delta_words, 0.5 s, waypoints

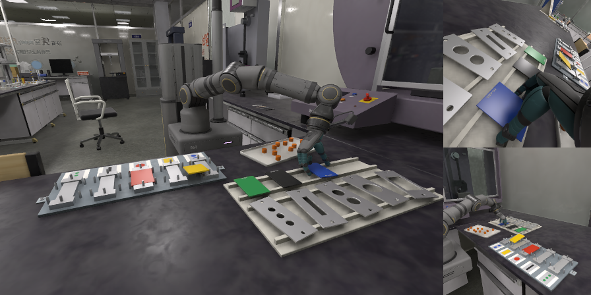R 259 291 592, 23 96 -18, -92 15 -36, 52, tips 6 -18 99, 13 55 105, 6 37 62. Base. Camera 1112, 0 35 94, 100 1 0

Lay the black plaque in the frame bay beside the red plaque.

R left 18 up 20 near 7 tipleft 1 open 1t500500500i500500500m500500500 B500500500
